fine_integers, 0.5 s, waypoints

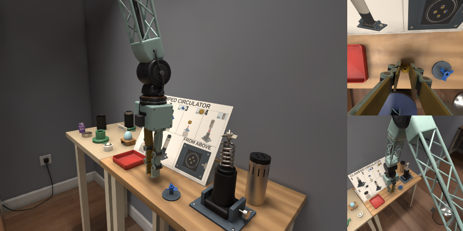R 704 -102 42, 0 0 -100, -13 -99 0, 24. Camera 308 -610 395, 68 70 -23, 72 -69 3
70411,-10197,4180,31326,-2072,-53,2365

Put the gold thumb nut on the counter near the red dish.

70427,-10232,2802,31308,-2374,-50,4230
